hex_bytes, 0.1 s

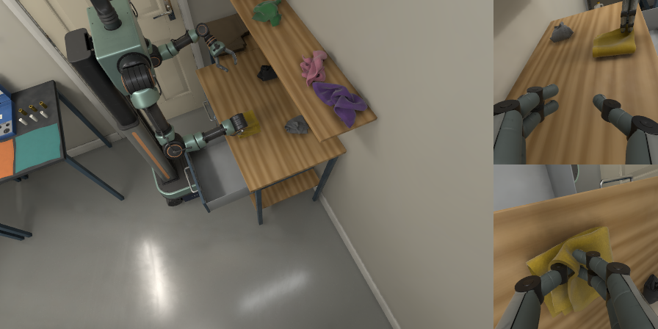R -129 1298 870, -10 87 49, -16 -50 85, 0, tips 0 -8 146, 12 4 147, -12 5 147. L -168 1188 1209, 59 57 -57, -80 34 -49, 44, tips 0 31 145, 12 -30 147, -12 -30 146. Base. Camera 2148, -6 90 44, 100 6 0

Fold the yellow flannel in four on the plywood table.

80A801800800800800FFF800800800800800800800800800800800800800800800A5C800800800800800800800800800800800800
